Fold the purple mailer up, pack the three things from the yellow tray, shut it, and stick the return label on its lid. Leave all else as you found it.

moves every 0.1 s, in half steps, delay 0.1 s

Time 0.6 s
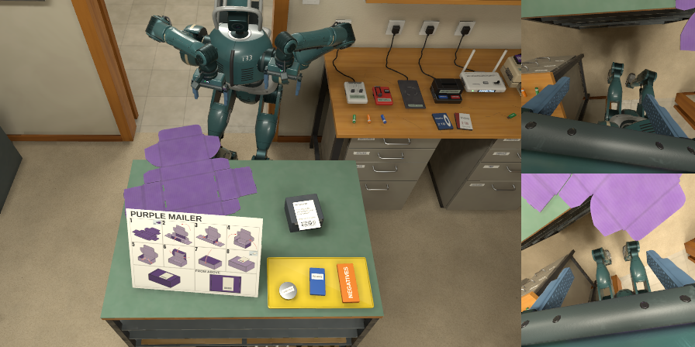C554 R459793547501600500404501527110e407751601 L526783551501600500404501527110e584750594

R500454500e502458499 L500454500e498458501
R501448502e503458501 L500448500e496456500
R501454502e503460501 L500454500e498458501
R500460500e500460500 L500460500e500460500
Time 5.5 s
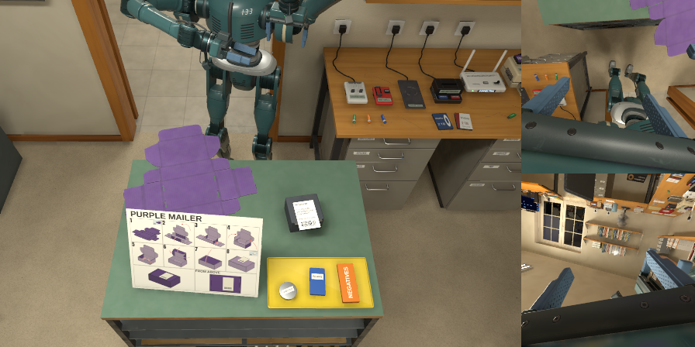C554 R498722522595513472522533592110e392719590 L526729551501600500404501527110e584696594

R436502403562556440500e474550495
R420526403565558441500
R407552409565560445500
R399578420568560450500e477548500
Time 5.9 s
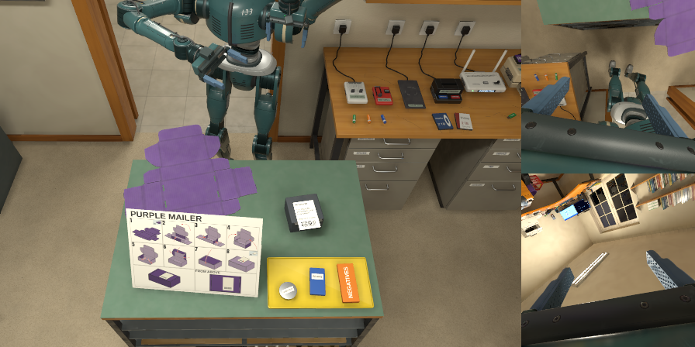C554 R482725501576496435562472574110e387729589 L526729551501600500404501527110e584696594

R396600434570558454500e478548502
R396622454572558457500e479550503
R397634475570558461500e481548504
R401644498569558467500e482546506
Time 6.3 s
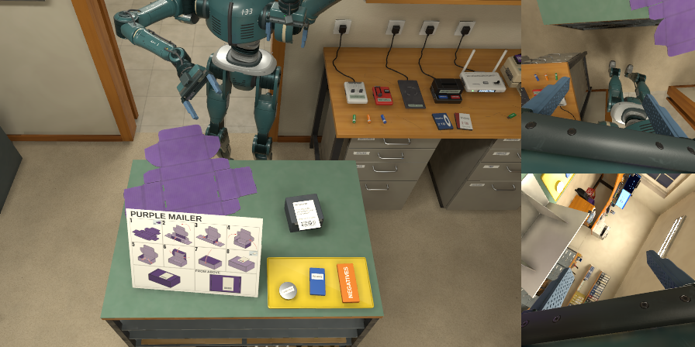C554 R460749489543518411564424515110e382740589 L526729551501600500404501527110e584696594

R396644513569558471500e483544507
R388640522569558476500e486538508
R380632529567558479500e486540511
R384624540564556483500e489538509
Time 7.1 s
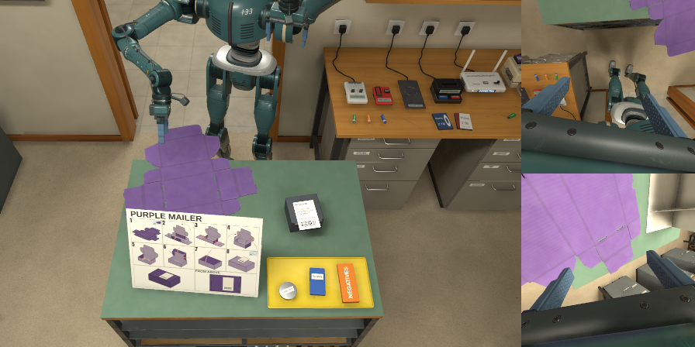C554 R415804506496588453504453412110e375758594 L526729551501600500404501527110e584696594

R455560578549528489500e493524511
R465548571543524491500e494524510
R473536565539520491500e494518510
R481528558533516492500e497518506
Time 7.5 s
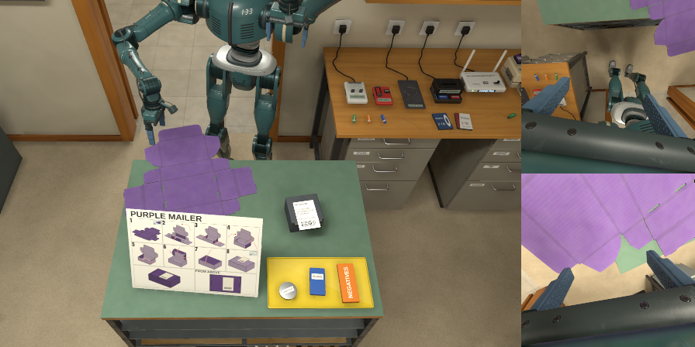C554 R406816523498599487482487402110e373764597 L526729551501600500404501527110e584696594

R486520548526512494500
R489514537521508497500
R493508523515506498500
R496506514508504498500
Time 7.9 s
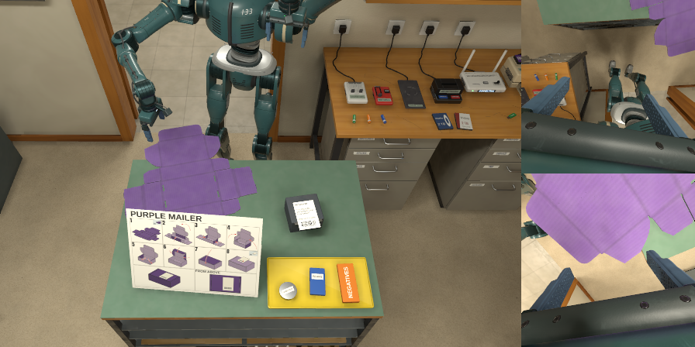C554 R403820533502600506474506404110e372767598 L526729551501600500404501527110e584696594

hold
hold
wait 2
L499502498499498503500
L498502497500494507500
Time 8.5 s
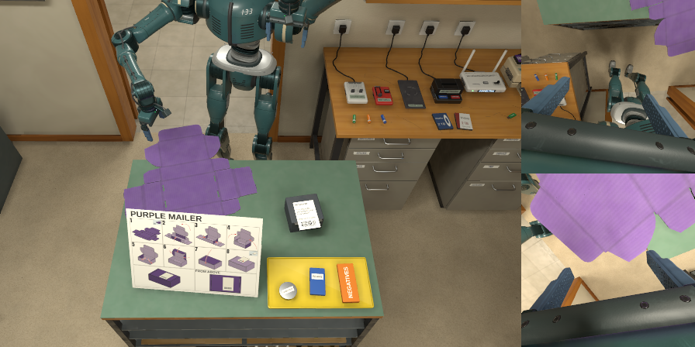C554 R403820534502600508473509404110e372767598 L526729551501600500404501527110e584696594

L499504494500490512500
L497506490500484519500
L495506487500480523500e524518509
L491506484500476528500e526520513
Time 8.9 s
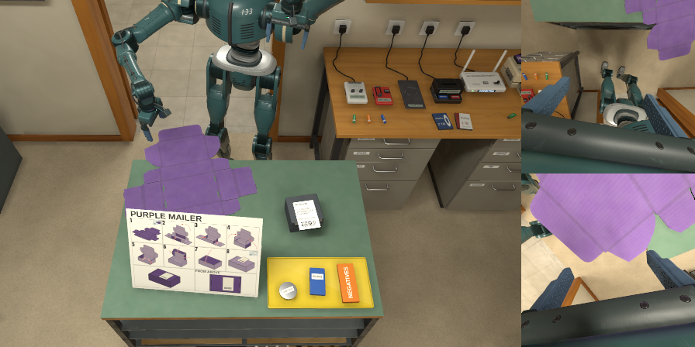C554 R403820534502600508473508404110e372767598 L526730549492600499402492519110e587698594

L490504483501472534500e532528511
L488502479503468540500e537536511
L488500475506466545500e538542510
L485496471508462549500e540548509
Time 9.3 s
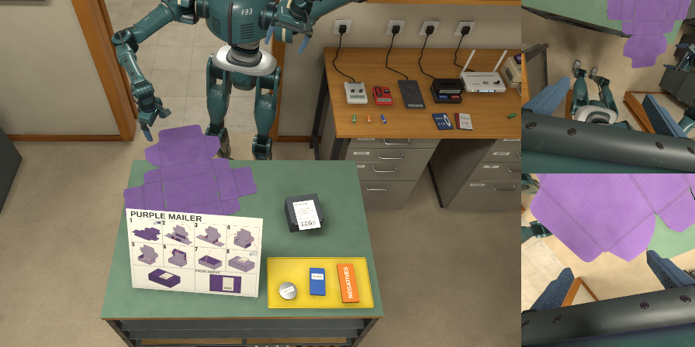C554 R403820534503600508473508404110e372767598 L524731545468595496405468499110e594704597

L483492468512458556500e542554508
L484486465517456560500e542562508
L485480462522456566500e538568505
L487474459530456571500e536576502
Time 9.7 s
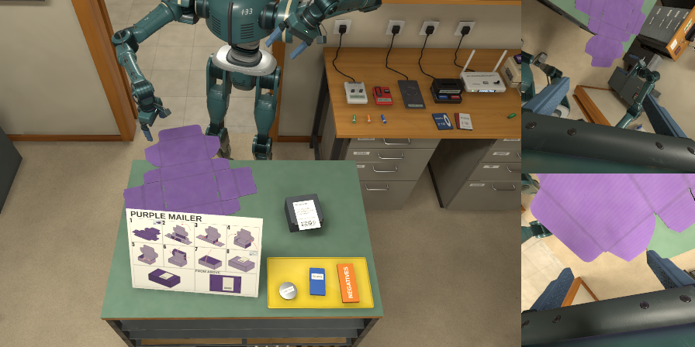C554 R403820534503600508473508404110e372767598 L520729539435575488431435468110e602716598

L491470454535458575500e531580498
L496466449541460578500
L499464447546464582500
L502464445549470583500
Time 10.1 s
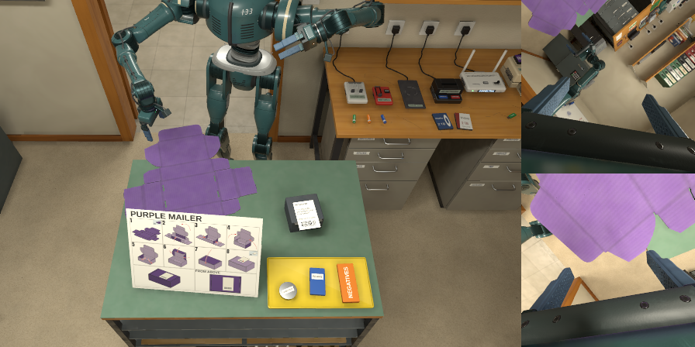C554 R403820534502600508473508404110e372767598 L518722527408528475497428431110e610738597

L509466441552474585500
Re500500500 L517474434558478587500e499578482
L523486428562480586500e493578481
L524502426567484586500
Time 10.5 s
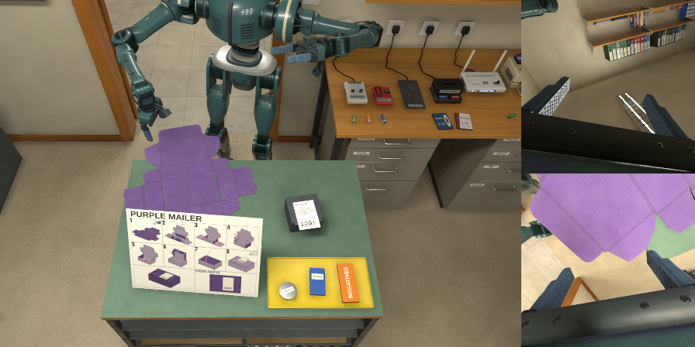C554 R403820534502600508473508404110e372767598 L521716514411482458545477414110e610756593

L523522424571488586500
L515542426575490584500
L502564429578492582500
L486584436581496578500
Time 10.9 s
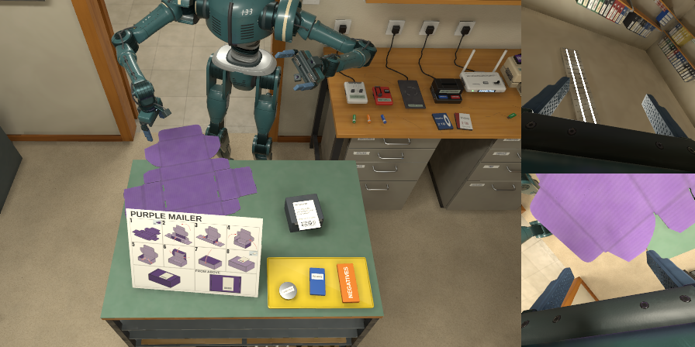C554 R403820534502600508473508404110e372767598 L525721500433462437546545424110e606769588

R500500500 L469600447581500575500e449572465
L448612463582502568500
L433626477588504567500
L429664482604510578500
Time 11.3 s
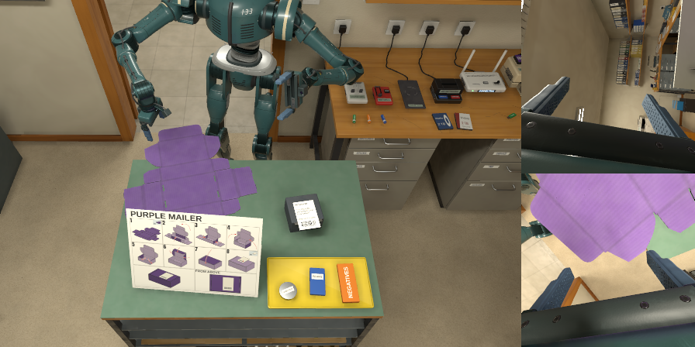C554 R403820534502600508473508404110e372767598 L518742488453476415505595470110e595786581

L424698494618512590500e432580498
L414706516623508587500
L413676521603506544500
L422640513572514492500e449500456
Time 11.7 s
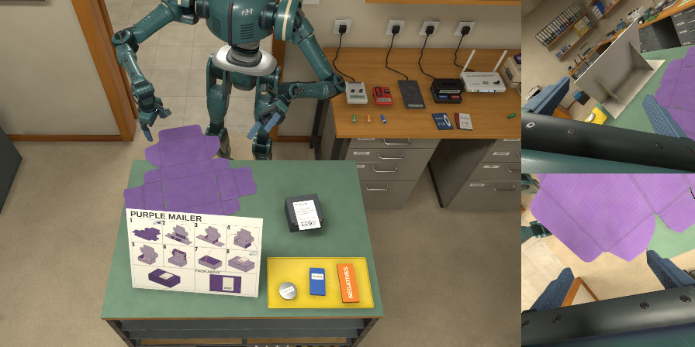C554 R403820534502600508473508404110e372767598 L499787489447526419444561556110e576804578

L436612510552522462500
L450596518544526453500
L465582528540528453500e461462442
L478568534536528455500e467458448
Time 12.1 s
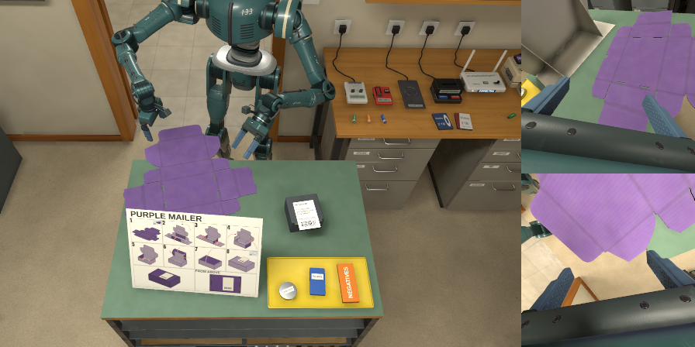C554 R403820534502600508473508404110e372767598 L486809492448563442465546581110e569800568

L490552534533528457500e467456452
L500540532531526458500e467456457
L509528532529524462500e470458462
L516518530526522466500e474458467
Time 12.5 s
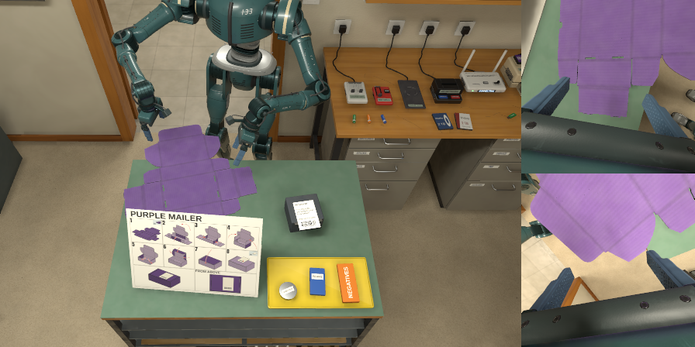C554 R403820534502600508473508404110e372767598 L483821499464589471496529596110e561791558

L520508526523520468500e477460472
L522500522520518472500e478462474
L525496518520516474500e481466479
L524492514517514478500e483468482
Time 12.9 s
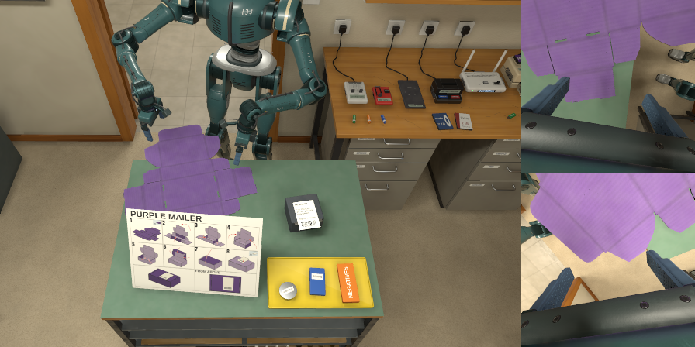C554 R403820534502600508473508404110e372767598 L487823505483598493516510598110e556783551

L520490511514510480500e485472486
L518490510511508484500e488476488
L514492508509506488500e490482492
L512492505507504491500e494486494
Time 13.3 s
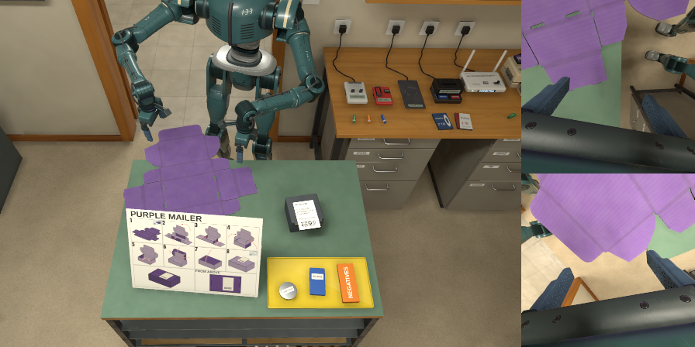C554 R403820534502600508473508404110e372767598 L492821508499600506525495597110e553775548

L508494502504502495500
hold
hold
hold
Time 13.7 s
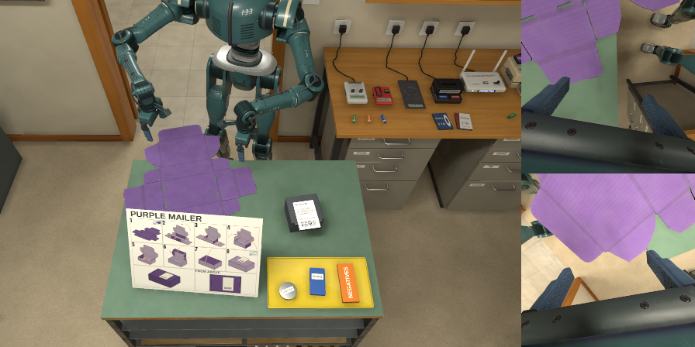C554 R403820534502600508473508404110e372767598 L494820508502600508527491596110e552774547

B501499501
B503496504
B505491508
B508487513
B511483516
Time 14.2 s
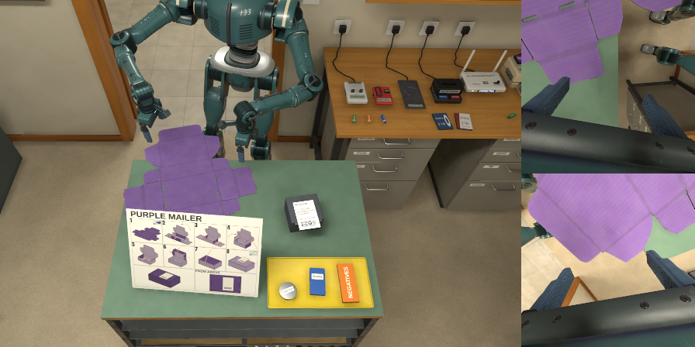C554 R402820532502600508474508404110e370767596 L493820508502600508525491596110e552774548

B514480520
B516476523
B518473526
B519471528
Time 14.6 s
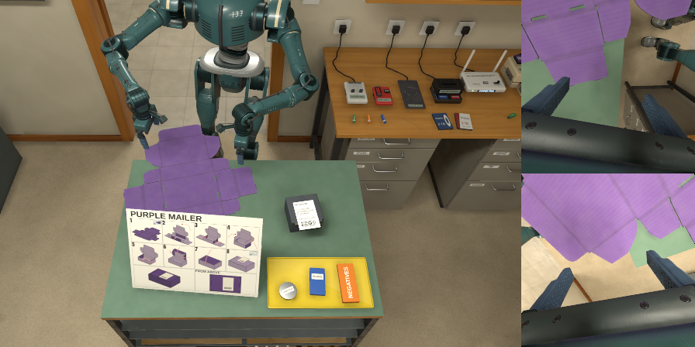C554 R399820521502600508482508402110e362767583 L491820504501600508518491598110e546774549

B521469531
B523467533
B524465534
B524464535
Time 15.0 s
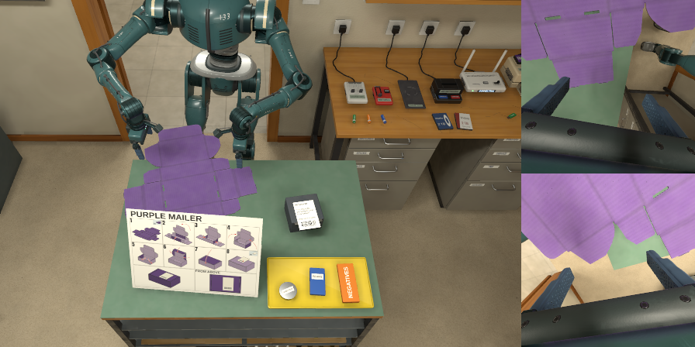C554 R396820509501600508490508401110e355767570 L489820500501600509509491599110e541774549

B525463536
L500500500 B526462537
B525463537
B525464536
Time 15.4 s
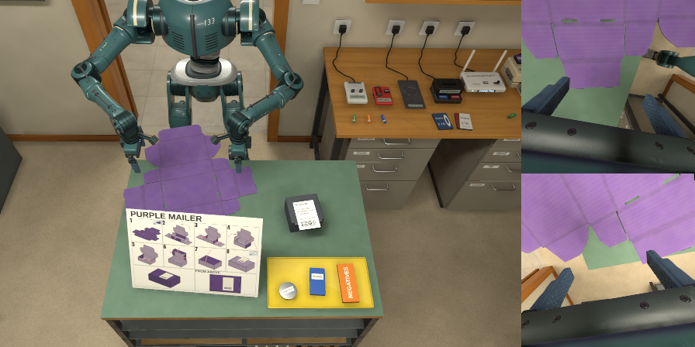C554 R393820494500600508501508400110e346767550 L487820495500600509498491600110e533774549

B524465535
B523466533
B521468531
B520470529
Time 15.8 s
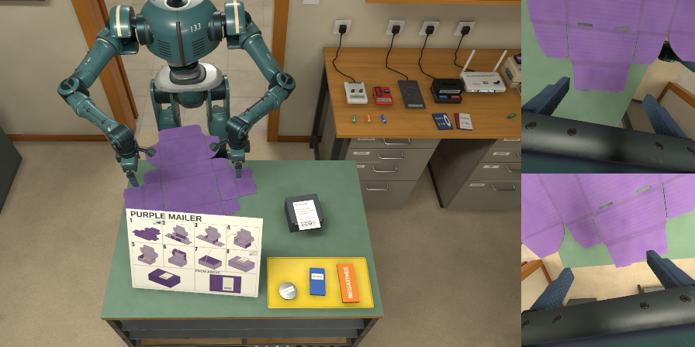C554 R392820479499600509512509401110e339767529 L485820490499600509488491599110e526774548

B518473527
B516476524
B514479521
B512482517
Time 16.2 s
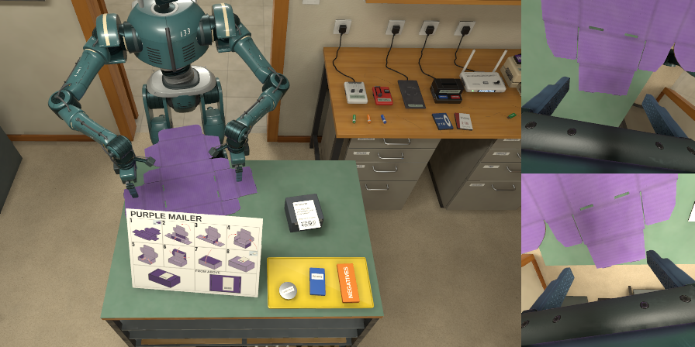C554 R392820467498600508519509402110e336767512 L485820486498600508480491598110e520774547

B509486513
B506490509
B504494506
hold
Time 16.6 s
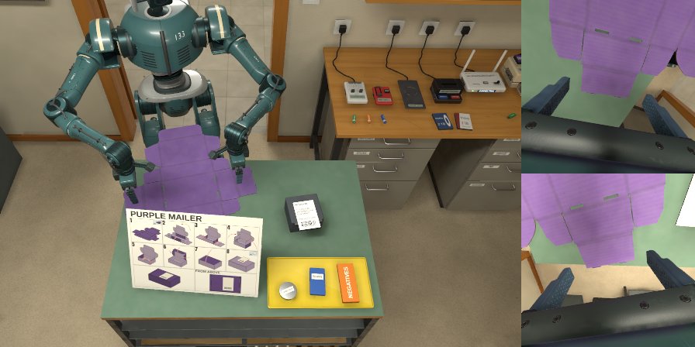C554 R393820462498600508523509403110e334767504 L484820484498600508476491597110e517774546

hold
hold
hold
hold
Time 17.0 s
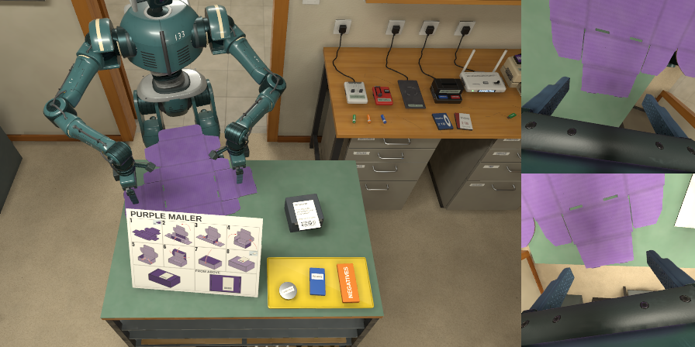C554 R393820462498600508523508403110e334767503 L484820484498600508476491597110e517774546

R502538496 L504538495
R506574494500500500495 L509574492500500500495
R506590494 L511590491
R506584494 L508584490
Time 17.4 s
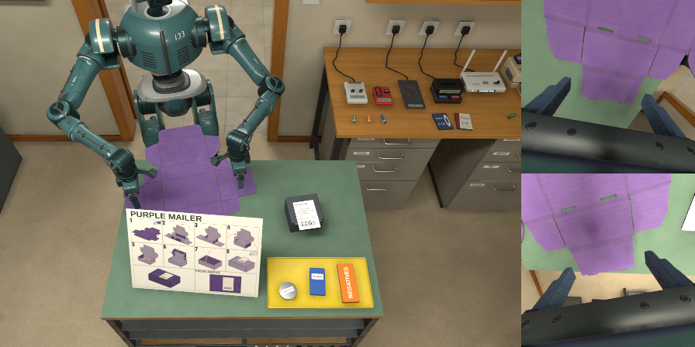C554 R394833461498600509523509403105e337773504 L486833482498600509476491597105e515779547

R502568496 L506568494
R503548498 L505550497
R502532499 L502534499
R500524500 L500524500
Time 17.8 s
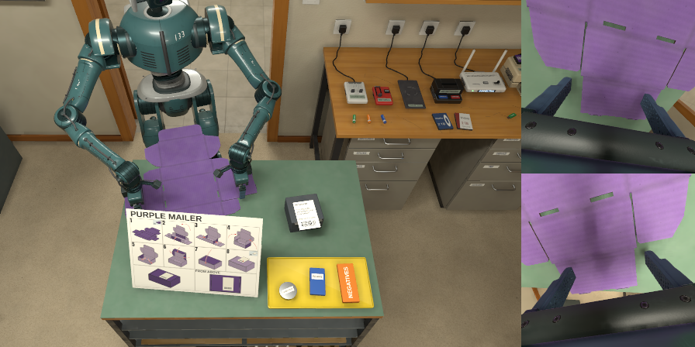C554 R395844460498600509523509403105e339777504 L487844482498600509476491597105e513783547

R500518500 L500518500
R500516500 L500516500
R500510500 L500510500
hold
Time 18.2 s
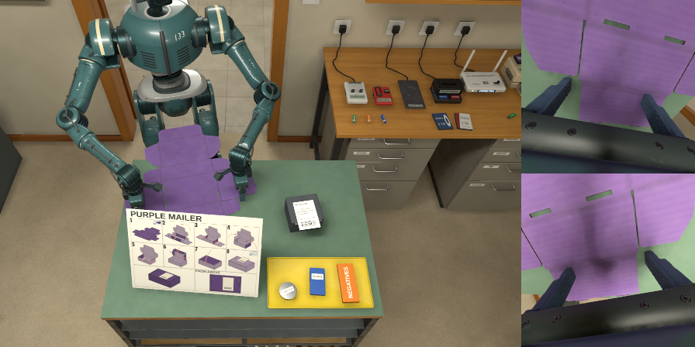C554 R395847460498600508523508403105e340779505 L487848482498600509477491597105e512785548

hold
R500504500 L500506500
L500508500
L500508500
hold
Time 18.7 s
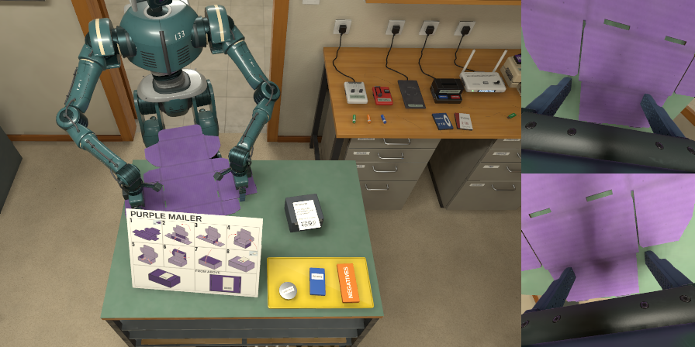C554 R395848460498600507523508403105e340779505 L487848482498600508476492597105e512785548

hold
R501504502 L498506501
R503504505 L495506503
R506504510503498501500 L490504506
R507504517 L486504511
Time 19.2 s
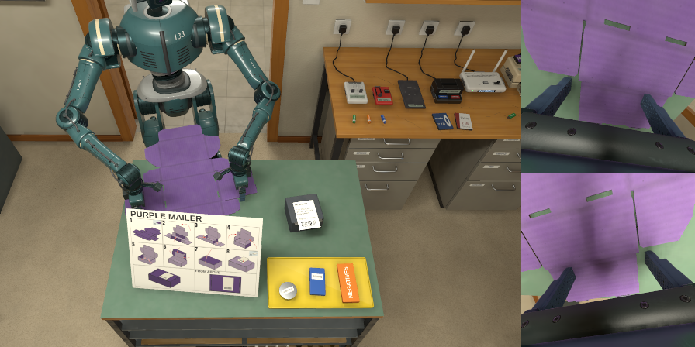C554 R395848460498600507523507403105e340779505 L487848482499600507476493597105e512785548

R507504524 L488504519
R502504531 L493506527
R499504542e478498506 L496506540
R499504549 L499506549
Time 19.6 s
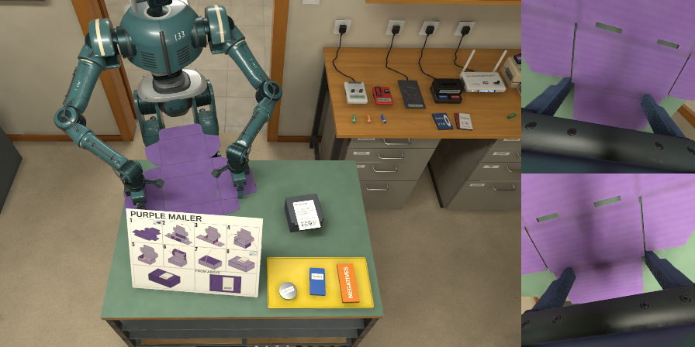C554 R395848466498600507523507403106e336779506 L485848487499600507476493597105e515787551

R501504541 L500506539
R499504526504500500500 L501506525
R498502508 L504504511
R496498498 L508500502
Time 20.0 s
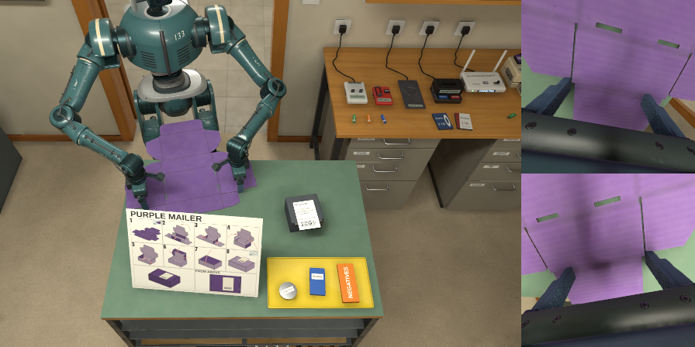C554 R395848471498600507523507403106e334780507 L485848492499600506477494597106e518787555

R495480496 L512480500
R499462494 L502464499502498503497
R524466490 L456470508495500519500
R551482488 L410492521488500535496e511518526
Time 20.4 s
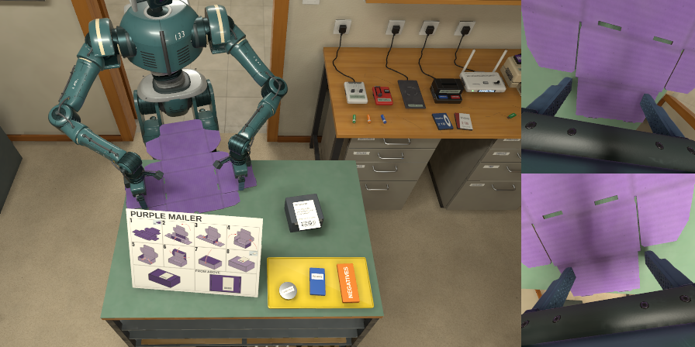C554 R395842470498600508523509403105e333778506 L484843492495600507476492597102e519786555

R563492488498500501500 L391502525484498544500
R563492488 L388502527485498546497
R563494488 L388500527484498544500
R563494488499500498500 L389500524484498544500
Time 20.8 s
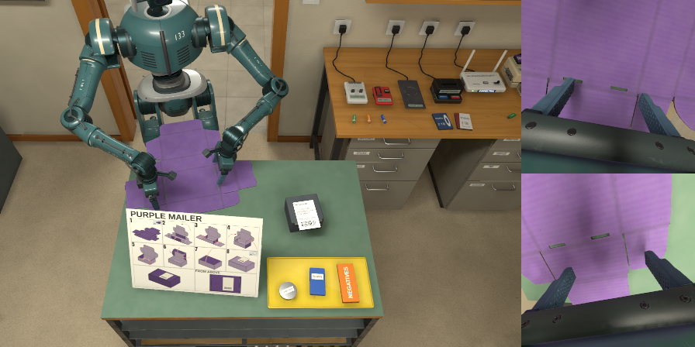C554 R409840468498600508523508403105e345777503 L461843497465594496478496597097e521792562

R566494489 L391502525484498544500
R565492487497500499500 L402504523485498541500
R563492488 L441514514492498526500
R563492488 L477522504496500509497
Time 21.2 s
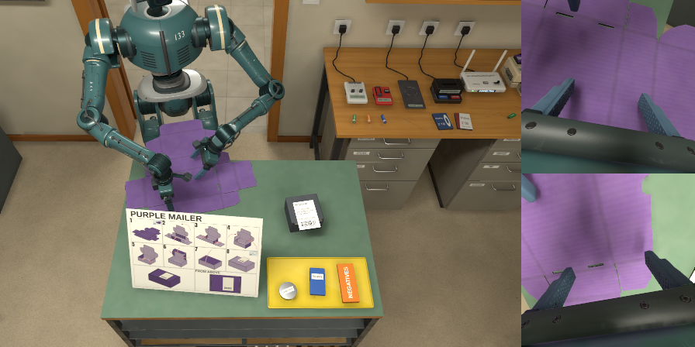C554 R423839465498600507523507403105e359777502 L440844502439578486476500597097e518802570

R563494488497500499500 L495524499
R559494491 L500520500
R536496495 L502516499
hold
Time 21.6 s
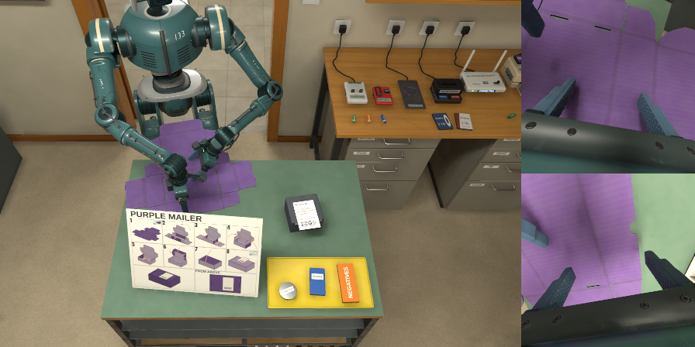C554 R436837463498600506523506403105e375774504 L438847502437576485477500597094e516804571

hold
R501502497
hold
hold
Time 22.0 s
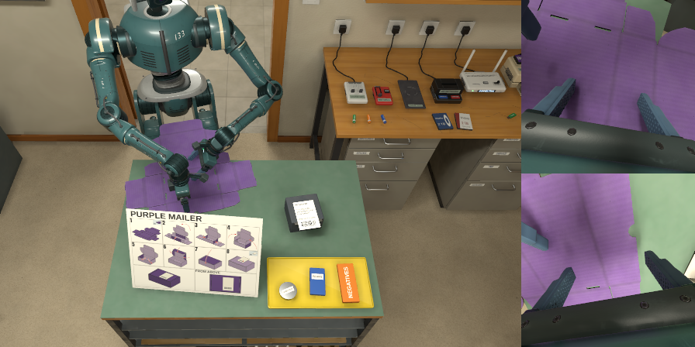C554 R436838463498600506523506403105e377774504 L438847502437576485477500597094e516804571

hold
hold
hold
R500502496
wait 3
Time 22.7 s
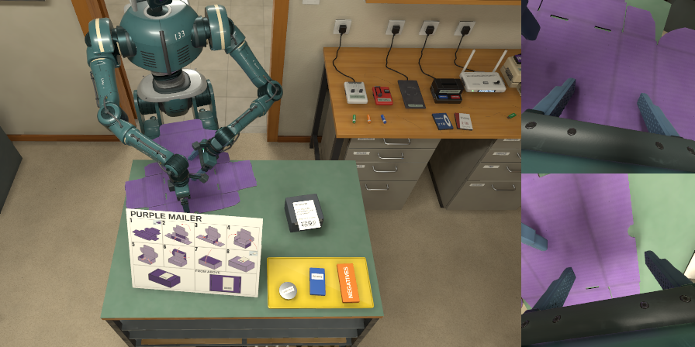C554 R436838463499600506523506403105e377774504 L438847502437576485477500597094e516804571

R501528497 L502518499
R501554495
R500552496 L502520499
R501532497 L502522499
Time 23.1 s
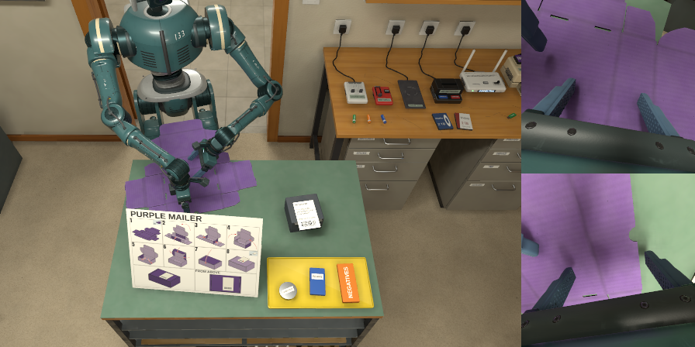C554 R436845462499600506523506403105e379776506 L438847502437576485477500597094e516804571

R499520498 L502524499
R501514497 L502526499
R501508497
hold
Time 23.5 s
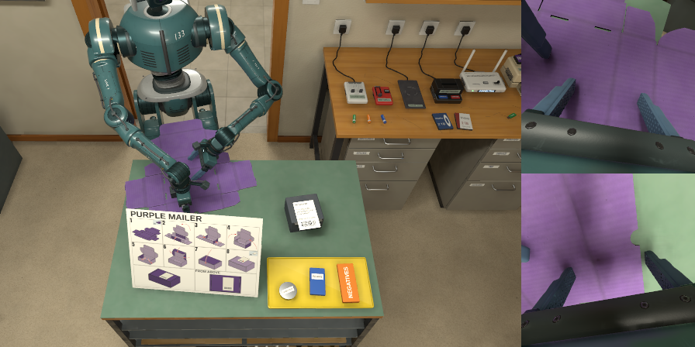C554 R436848462499600506523506403105e381778507 L438847502436576485477500597094e516804571

R501506497
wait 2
R499506503
R498504508
R497504511e484498493
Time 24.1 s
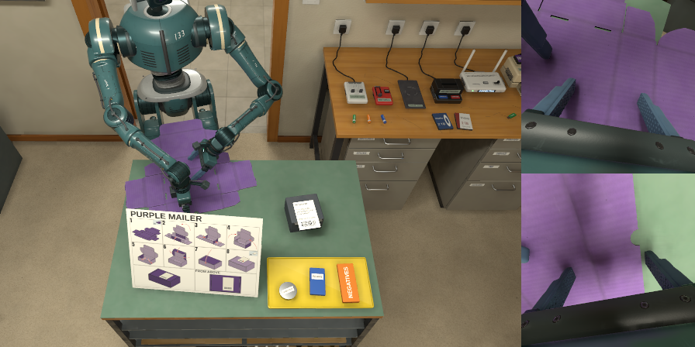C554 R436848463499600505523505403105e380778507 L438847502436576485477500597094e516804571

R495504512
R498504508
hold
hold
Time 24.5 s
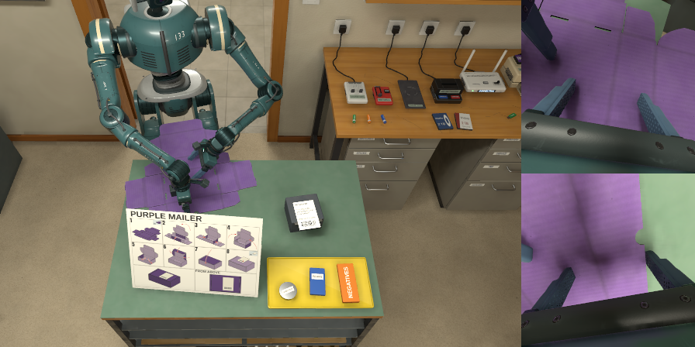C554 R436848464499600504523504403106e377778505 L438847502436575485477500597094e516804571

R499506505
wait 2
R499504505
R498500504
R499496505
R499490505
R498484508
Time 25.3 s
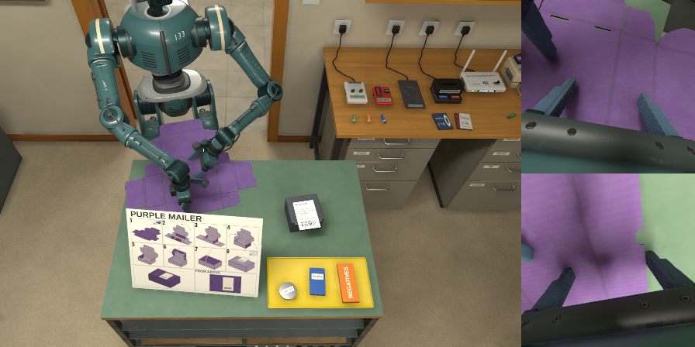C554 R436848464499600504523505403107e377778505 L438847502436575485477500597094e516804571

R497480511
R497476515
R496474521
R494474529
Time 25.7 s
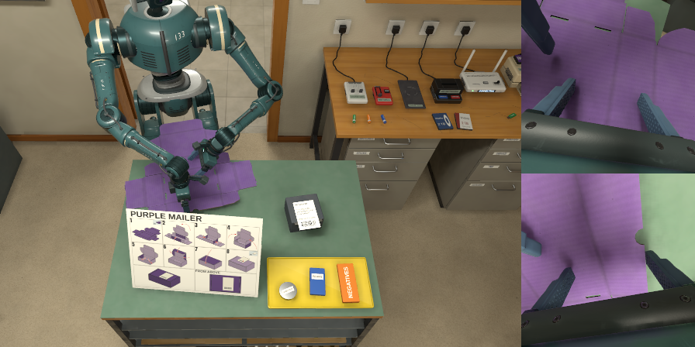C554 R435843465499600504523504403107e375777504 L438847502436575485477500597094e516804571

R493476535505498501494
R494476536511498503500
R493480535516500504480
R495490526525500506500
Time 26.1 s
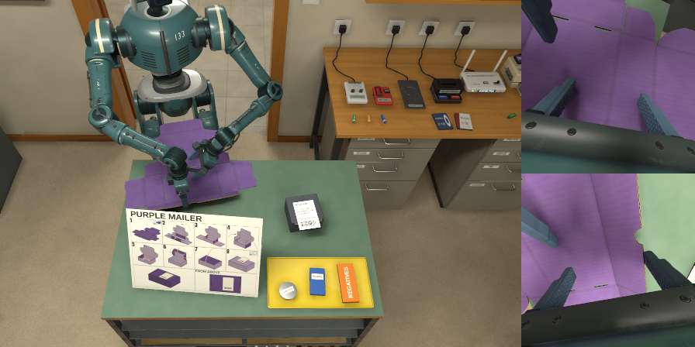C554 R434836468499600504523504403103e369775502 L438847502436576485477500597094e516804571

R495502524533498508475
R495510526537498508500
R493516535537498508478
R489526544531498510500
